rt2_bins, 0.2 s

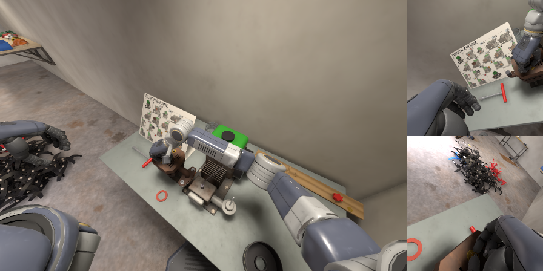R 433 221 185, 0 0 -100, 11 99 0, 0, tips 18 35 106, 19 56 107, 7 43 72, -10 40 64, -21 40 58. L 297 436 412, 0 -1 -100, -99 17 0, 35, tips 15 -22 124, 21 -72 126, 4 -72 125, -13 -73 121, -28 -74 110. Base. Head 5 47. Camera 113 9 722, 68 5 -73, 8 -100 0

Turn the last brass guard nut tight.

0 127 127 128 127 128 59 255 128 128 128 128 127 128 128 128 126 128 128 126 128 128 127 128 128 128 128 128 128 161 128 128 128 128 128 128 128 128 128 128 128 128 128 128 128 128 128 128 128 128
